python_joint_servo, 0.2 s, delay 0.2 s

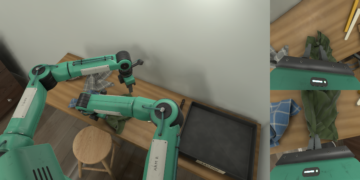R joints 104 -11 -108 91 -91 82 -81, 485 161 48, 27 -16 -95, 1 -98 17, 3. L joints 91 28 -87 81 93 -88 14, 679 112 103, 2 -12 -99, -64 -76 8, 28. Torso joints 583. Base. Camera 133 -191 927, 53 26 -80, 44 -90 0
right.servo_j([1.812, -0.189, -1.879, 1.588, -1.580, 1.430, -1.418])
right.gripper.move(0.003)
left.servo_j([1.584, 0.486, -1.511, 1.416, 1.623, -1.529, 0.237])
left.gripper.move(0.028)
torso.move(0.583)
base.move(0.000, 0.000, 0.000)

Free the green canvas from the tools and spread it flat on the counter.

right.servo_j([1.818, -0.189, -1.875, 1.589, -1.574, 1.433, -1.421])
right.gripper.move(0.000)
left.servo_j([1.603, 0.488, -1.550, 1.425, 1.634, -1.537, 0.519])
torso.move(0.579)
